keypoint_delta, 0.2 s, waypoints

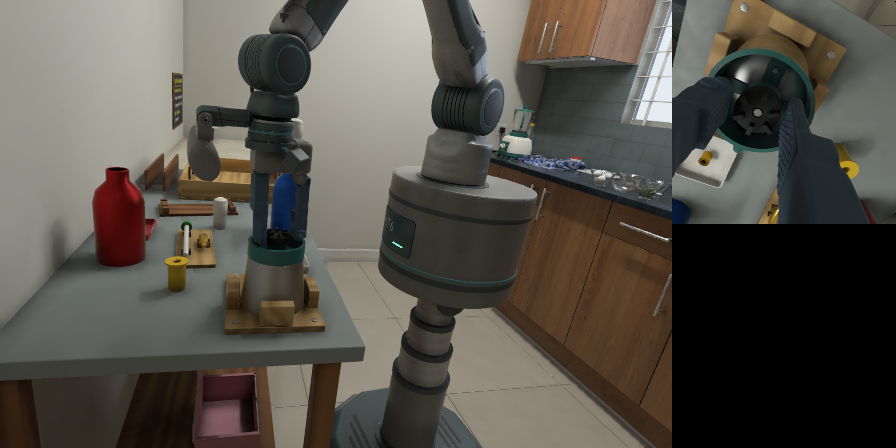R -86 220 587, 1 100 1, -92 1 -39, 43. Base. Camera 1171, 4 31 95, 99 -12 0

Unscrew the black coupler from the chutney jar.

R501502501500500499500499499 B500500500
